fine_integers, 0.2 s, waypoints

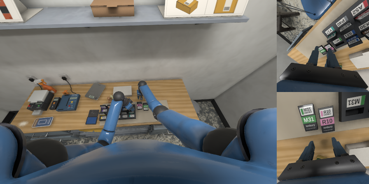R 577 -65 86, 0 0 -100, -4 100 0, 58. L 412 37 198, 0 -33 -94, 77 60 -21, 29. Base. Camera 100 -3 947, 54 -3 -84, -6 -100 0
57738,-6473,8648,638,-31393,21,5834,41221,3651,19807,12648,26819,-4577,2915,0,0,0

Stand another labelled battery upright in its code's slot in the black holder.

57771,-6482,8671,557,-31416,-14,5834,40694,3179,20807,8788,27883,-6866,2915,0,32,-1
